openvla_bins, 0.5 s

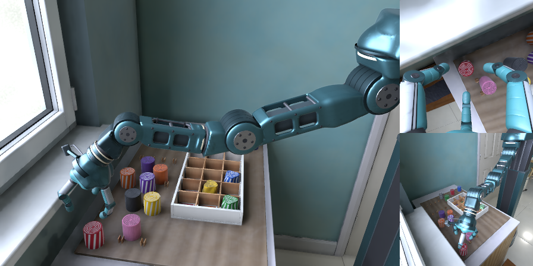R -281 179 845, -25 79 56, 86 -8 50, 77, tips 0 -46 153, 40 23 152, -41 24 153. Base. Camera 707, 3 -89 -46

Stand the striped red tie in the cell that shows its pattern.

127 158 144 128 128 128 133 128 128 128 128 128 128 128 128 128 128 128 128
